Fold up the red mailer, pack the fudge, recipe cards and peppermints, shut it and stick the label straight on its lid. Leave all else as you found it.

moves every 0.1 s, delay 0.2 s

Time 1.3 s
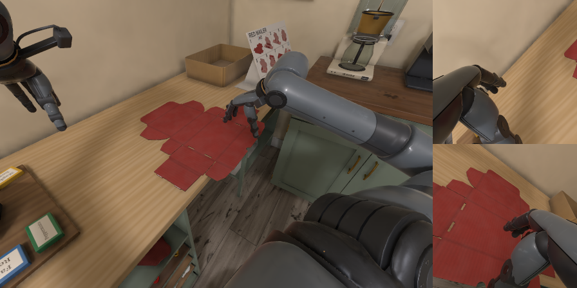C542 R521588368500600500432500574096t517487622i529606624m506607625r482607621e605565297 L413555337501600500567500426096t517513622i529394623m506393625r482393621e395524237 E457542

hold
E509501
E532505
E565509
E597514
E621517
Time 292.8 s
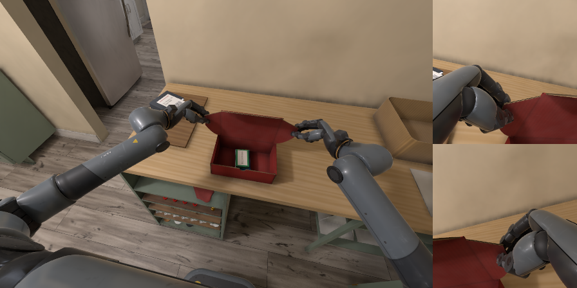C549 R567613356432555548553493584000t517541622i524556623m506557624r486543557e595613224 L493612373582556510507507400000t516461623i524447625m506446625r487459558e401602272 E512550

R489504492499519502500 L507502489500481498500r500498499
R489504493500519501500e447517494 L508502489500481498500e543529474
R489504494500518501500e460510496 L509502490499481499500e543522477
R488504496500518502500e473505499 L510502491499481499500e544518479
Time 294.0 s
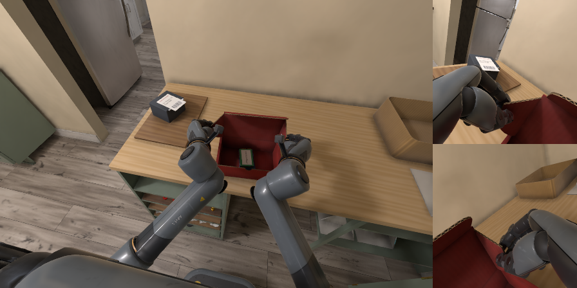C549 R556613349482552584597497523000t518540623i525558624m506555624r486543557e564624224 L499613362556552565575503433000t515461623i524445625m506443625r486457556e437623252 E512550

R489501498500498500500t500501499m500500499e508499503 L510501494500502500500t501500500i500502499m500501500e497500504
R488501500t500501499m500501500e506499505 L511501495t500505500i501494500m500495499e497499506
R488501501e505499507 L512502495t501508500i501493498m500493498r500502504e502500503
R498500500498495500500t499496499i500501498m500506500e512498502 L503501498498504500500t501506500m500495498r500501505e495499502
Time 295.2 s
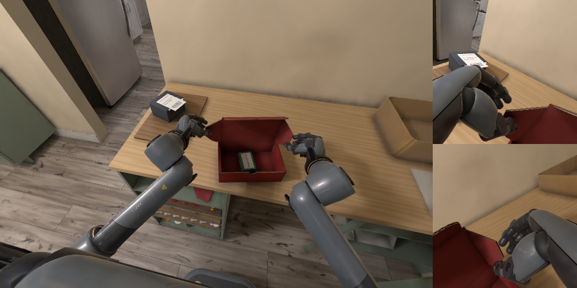C549 R565612345453557567582500558024t517528623i526570624m506566625r487540565e594612215 L489611362573557537545500411026t516474624i525432625m506432625r487460566e409613256 E512550

R516499504500483500500t500499500i500499500m500500499 L488500511499517500500i500499500m500499500
R513500509500483500500t500495500i500504500m500505500 L492500513499517500500t500504500i500496500m500495500
R510500512500483501500 L497500516500518499500
R508500516500483502500m500504500 L500501518500517498500
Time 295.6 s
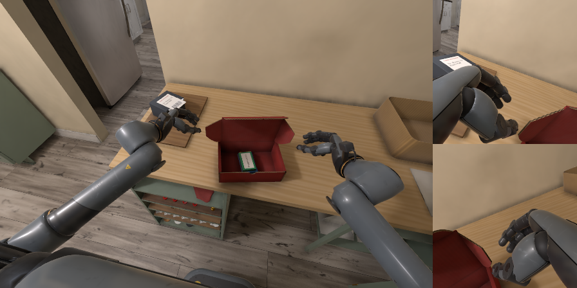C549 R572611345436557552563500578028t517524624i526570624m506569624r487540566e611597214 L483610366580558515519500402030t517477624i526430624m506430624r487460567e393597265 E512550

R505500519500483502500 L502501520499516498500m500499500
R503500519501485502500 L501502520499513499500
R503500515501489502500e517449532 L500501517500510499500
R507501511500493501500e511455527 L501500512500508499500
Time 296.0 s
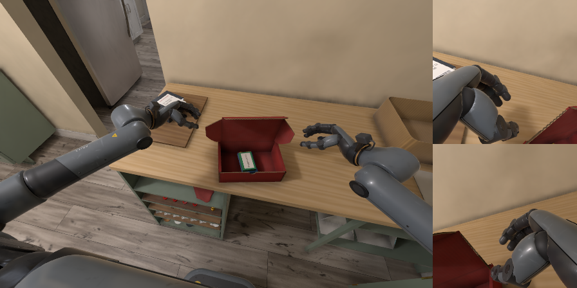C549 R574612352422554532538500592037t517520624i526574624m506574624r487540566e624576226 L483611374583555493491500400037t517480623i526427624m506426624r487459567e387578280 E512550

R509502510499494500500e504472522 L502500510499507499500
R502500511500492500500e499489522 L505500509499508499500
R493499514500489501500e494511522 L511501510500511499500
R488500517500487502500e489527524 L518502511499513498500
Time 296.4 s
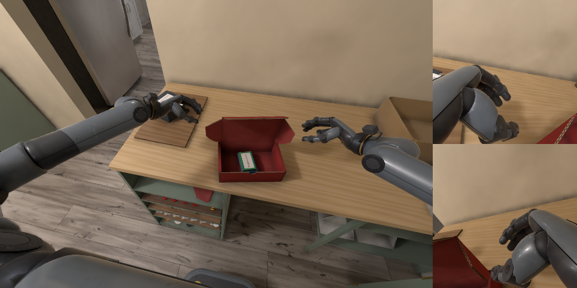C549 R577612357419553523527500596037t517520624i526574624m506574624r487540566e627564237 L485611379583553482479500402037t517480623i526427624m506426624r487459567e391577288 E512550

R484502518500487503500e486528526 L523502510499513498500
R484501516500489502500 L522501508500511498500
R490500509500494501500 L512500504500506499500
L503499500
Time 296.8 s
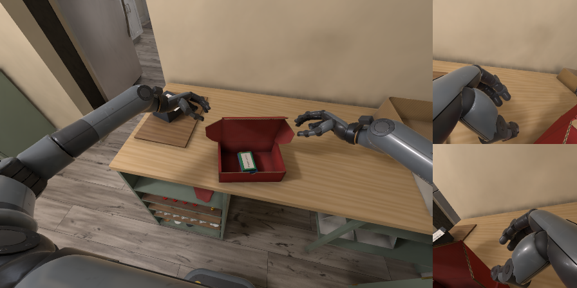C550 R571612363414550509511500599037t517520624i526574624m506574624r487540566e621574248 L493611381580550467462500407037t517480623i526427624m506426624r487459567e402584297 E512550

hold
hold
R514498500500499500500
R526496499501498499500t500502500i500498500m500498500
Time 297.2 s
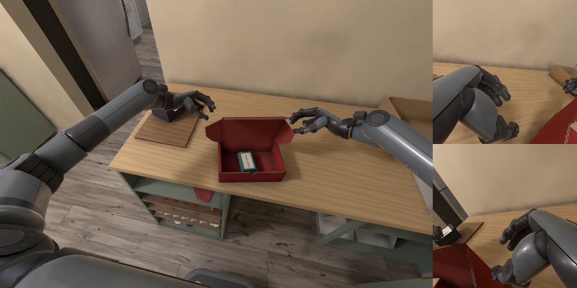C549 R569612365414550506507500600037t517520624i526574624m506574624r487540566e621575249 L495611382579550465459500409037t517480623i526427624m506426624r487459567e404584298 E512550

R521496495503494496500t500506499i500499500
R510498490505489493500t500502500i500499500
R504499489506487491500i500499500
R501499489506486490500
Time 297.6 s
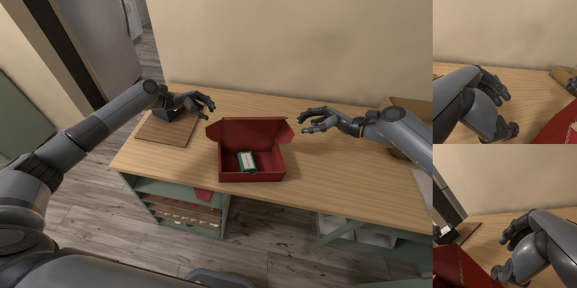C549 R577611362416555501498495600032t517523623i526573624m506572624r487540566e620576249 L494611382579550465459500409037t517480623i526427624m506426624r487459567e403584298 E512550

R501499489506486491500
R501500488506486491500
R501500488506485491500
R501499488506485490500
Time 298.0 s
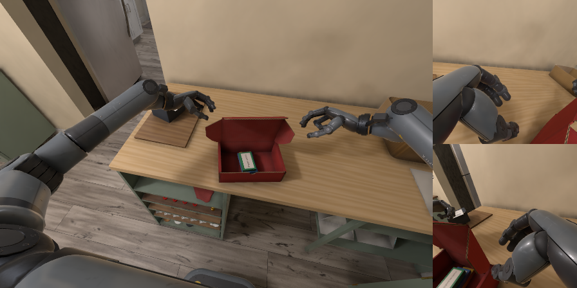C549 R578611356426567490476488596033t517522624i526572624m506572624r487540566e620575250 L494611382579550465459500409037t517480623i526427624m506426624r487459567e403584297 E512550

R500499488506486490500
R500500488506486491500e502493502
R500499488506486491500
R501499488506486491500
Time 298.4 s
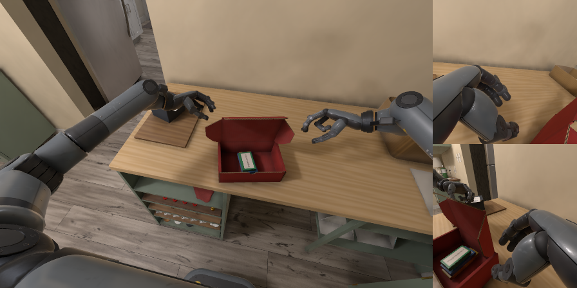C549 R579611351440578482453484587033t517522624i526572624m506572624r487540566e620573251 L494611382579550465459500409037t517480623i526427624m506426624r487459567e403584298 E512550

R500500488506486491500
R500500488506486491500
R500500487506485490500
R500500487507486490500
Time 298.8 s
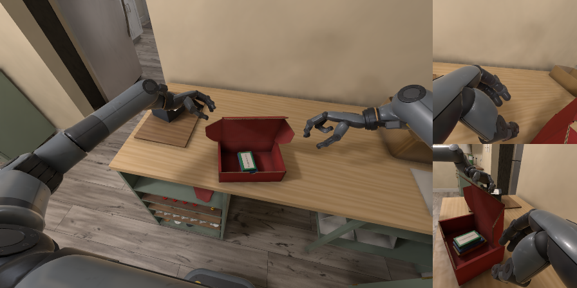C549 R580611345456587478433485573033t517522624i526572624m506572624r487540566e621571251 L494611382579550465459500409037t517480623i526427624m506426624r487459567e403584298 E512550

R501500487506486491500
R500499487506486491500
R500499487506486491500
R500501487506486491500
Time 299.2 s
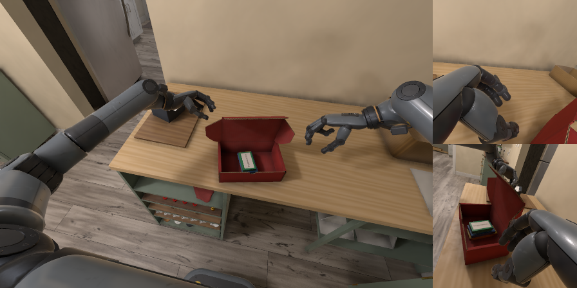C549 R581611340474595480417489555033t517522624i526572624m506572624r487540566e622569250 L494611382579550465459500409037t517480623i526427624m506426624r487459567e403584298 E512550

R498502488506486491500
R495503488506486491500
R486508491507485493500
R476515495507485496500e497504505
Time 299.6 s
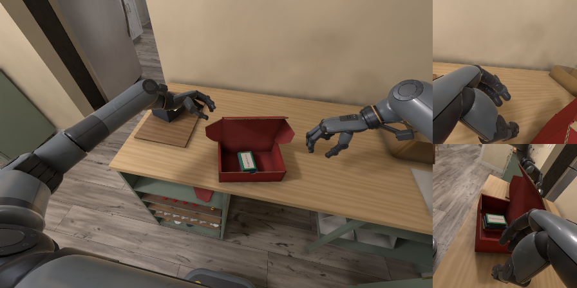C549 R581612335490598485407496538033t517522624i526572624m506572624r487540566e623568249 L494611382579550465459500409037t517480623i526427624m506426624r487459567e403584298 E512550

R467520498508484497500
R463522501508484498500t500502500i500498500m500498500
R466525504506487499500t500503499i500499500m500499500
R474525506504490499500t501509498i500496499m500496499r500500499
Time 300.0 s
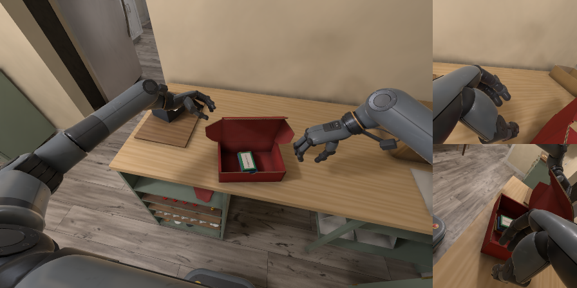C549 R569620333499600495401500514033t517522624i526572624m506572624r487540566e620572252 L494611382579550465459500409037t517480623i526427624m506426624r487459567e403584298 E512550

R484526507502494500500t500504500i500496500m500496500r500500501
R492525507501497500500m500496500
R497523504t499501501i500498501m500496501r500500501
R499520502t500501500i500500501m500499500
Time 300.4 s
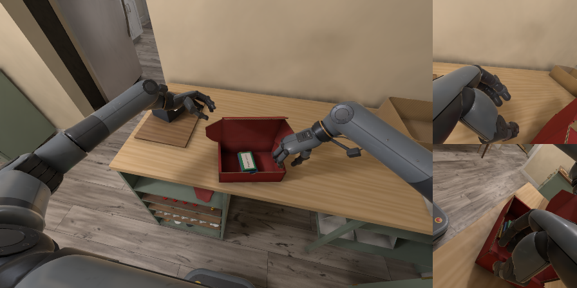C549 R560631336500600500400500501023t517528623i525568624m506568624r487540566e615579258 L494611382579550465459500409037t517480623i526427624m506426624r487459567e403584298 E512550

R500512500t501512497i500494499m500494498r500500498
Rt500501500i500497500m500499500r500500499
R500500500t500504499i500496499m500497499
Rt499496501i500499500m500500501r500500501
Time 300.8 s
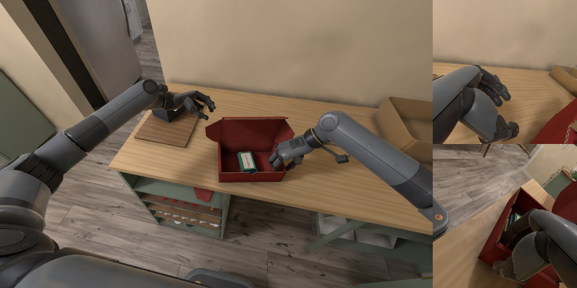C549 R559638337500600500400500500012t517534622i525564624m506563623r487540566e614581258 L494611382579550465459500409037t517480623i526427624m506426624r487459567e403584298 E512550

Rt500501501i500496500m500496501
Rm500497501
Rt500503500i500496500m500495500
Rt500504500i500495500m500499500
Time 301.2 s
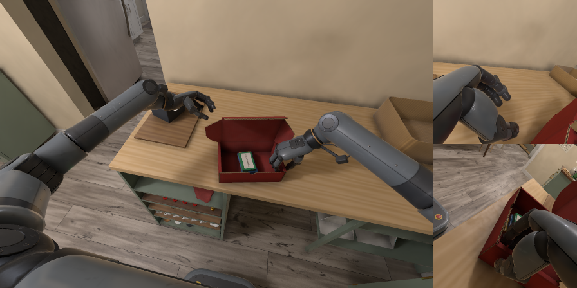C549 R559638337500600500400500500011t517533623i525561625m506561625r487540567e614581258 L494611382579550465459500409037t517480623i526427624m506426624r487459567e403584298 E512550

Rt500504500
Rt500501500i500499500m500499499
Rt501511496i500495498m500493497r500500499
Rt503522491i499489495m500487494r500500497
Rt504530486i499484493m500484492
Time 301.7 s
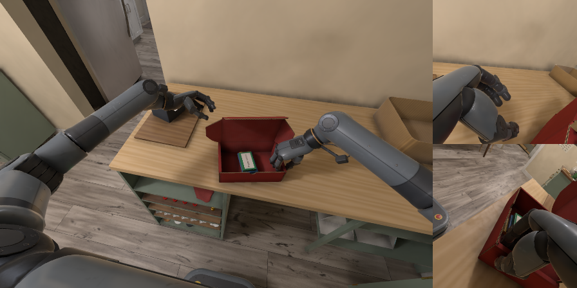C549 R559638337500600500400500500007t517535623i525559625m506559625r487540567e614581258 L494611382579550465459500409037t517480623i526427624m506426624r487459567e403584298 E512550

Rt504528487r500500497
Rt504528487i499485494m500485493r500500497
Rr500500497
Rr500500497
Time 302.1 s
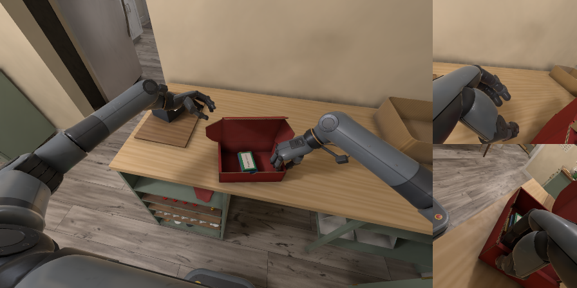C549 R559638337500600500400500500003t516537623i524557624m506558624r487540563e614581258 L494611382579550465459500409037t517480623i526427624m506426624r487459567e403584298 E512550

hold
Rr500501497
hold
R500499499
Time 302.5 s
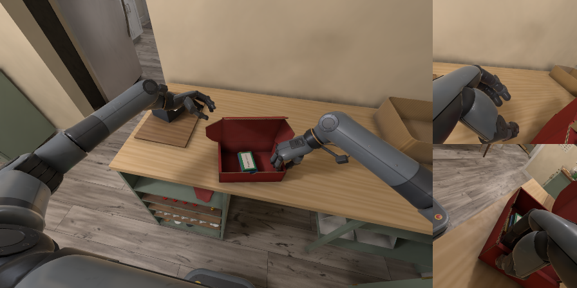C549 R559638337500600500400500500003t516537623i524557624m506557624r487541560e614581258 L494611382579550465459500409037t517480623i526427624m506426624r487459567e403584298 E512550

R499499497500503500500r500501498
R498500495500506500500
R497500493500507500500
R497499493500508500500 L501499499
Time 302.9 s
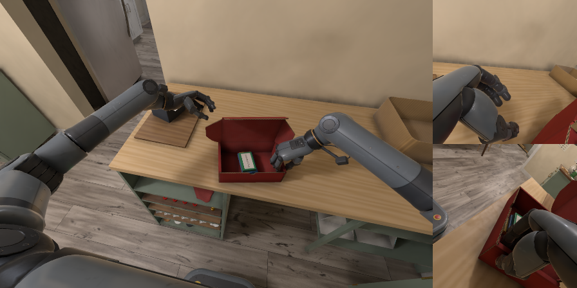C549 R558638336500600500400500505003t516537623i524557624m506558624r487542557e615581256 L494611382579550465459500409037t517480623i526427624m506426624r487459567e403584297 E512550

R497499493500508500500 L505499498502499500500
R496500493500507500500 L509499497504499499500
R496500494500507500500 L511498496504499499500
R497500494500507500500 L511498496504498499500
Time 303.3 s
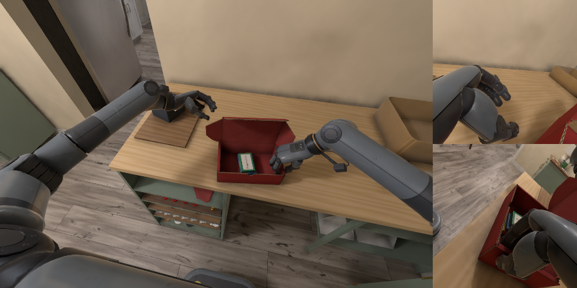C549 R557638333500600500401500516003t516537623i524556624m506558625r487542557e617581252 L497611381580550467460503408037t517480623i526427624m506426624r487459567e403585297 E512550

R498500496t506529486m500484492r500501500 L507499498
hold
hold
hold
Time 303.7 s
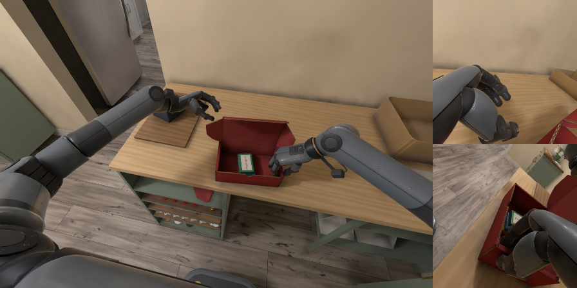C549 R556638332500600500402500522003t516537623i524556624m506558625r486543556e618581250 L500610381581551470462507408037t517480623i526427624m506426624r487459567e403585297 E512550

L484500491500497500500t500499500
L470500481500494500500t500495500i500502500m500502500r500500499
L468500477500492500500t500498500r500501500
L474500478500490501500t500496500i500504500m500505500
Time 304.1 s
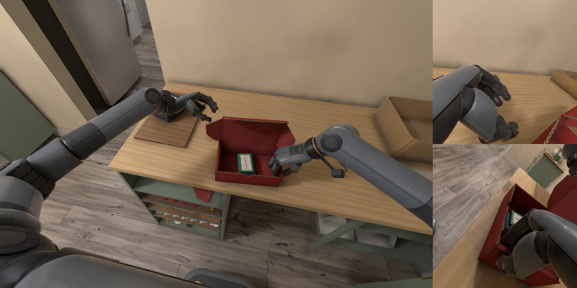C549 R556638332500600500402500522003t516537623i524556624m506558625r486543557e618581249 L491610376582551476468507406034t517478623i526427624m506427624r487459566e397584291 E512550

L485502483500490501500t500497500i500504500m500505500e476475480
L495503487500490501500t500499500i500500501m500501500e484479487
L499502487500490501500i500500501m500501500r500499500e490495484
L502500483500490501500t500499500i500501500m500501500
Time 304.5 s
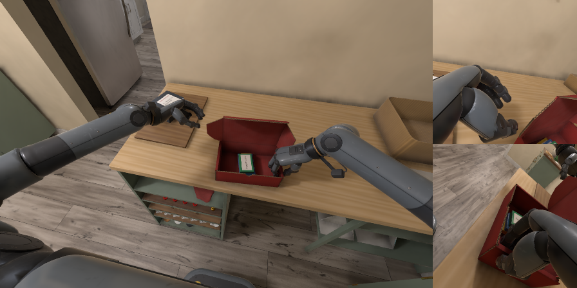C549 R556638332500600500402500522003t516537623i524556624m506558625r486543557e618581249 L485611369584553489484506402028t517475623i526430625m506431624r487460567e386575281 E512550

L501500481500488501500t500494499i500504499m500504499r500499499
L499501484501486501500t500496500i500505499m500503500r500500501
Rt507529486 L501502487501486502500m500501500r500501500
L507502493500489502500t500501501i500501501m500501501
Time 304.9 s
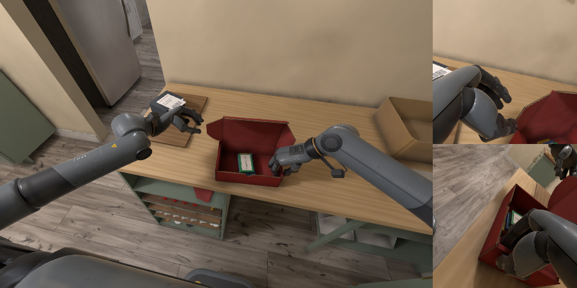C549 R556638332500600500402500522003t516537623i524556624m506558625r486543557e618581249 L485611363584555503499507400022t517472623i525433624m506434624r487459566e388590267 E512550

L515502500t500497500i500504500m500504500e520524497
L521502504500498500500t500496500i500504500e517516508
L522501505t500495500i500505500m500505500r500499500e517514511
L517500504t500498500i500501500m500501500
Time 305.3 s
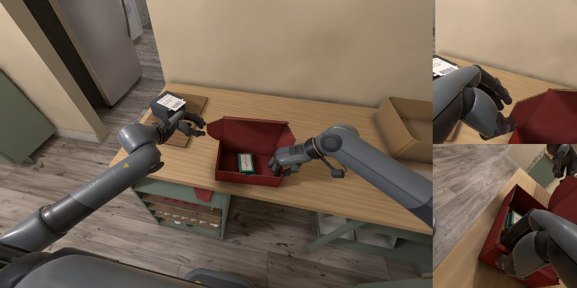C549 R556638332500600500402500521003t516537623i524556624m506558625r486543557e618581249 L491612362582556512509507401017t517470623i525437625m506437624r487460567e397602263 E512550

L508499501t500494498i500504499m500503499r500499498
Lt500499500i500502500m500501500r500500501
Lt500495499i500503499m500503499r500500499
Lt500502501i500501501m500501501r500500501
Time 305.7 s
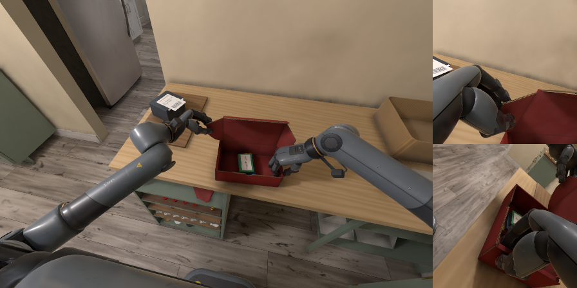C549 R556638332500600500402500521003t516537623i524556624m506558625r486543557e618581249 L495612363582556512510507401008t517465623i525441624m506440624r487459566e400605265 E512550

Lt500498500i500504500m500504500
Lt500498501m500504501
Li499506500m500505500
Lt500496500i499505500m500505500
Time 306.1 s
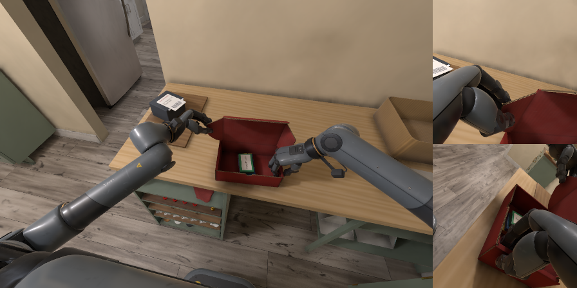C549 R556638332500600500402500521003t516537623i524556624m506558625r486543557e618581249 L495612363582556512510507401003t517464623i524444625m506444625r487459567e400605265 E512550

Lt500495500i500502500m500505500
Lt500497499i500502499m500501499
Lt501492497i500504498m500502498r500500498
Lt501487495i499507497m500504497r500500497
Lt501487495i499508497m500505497
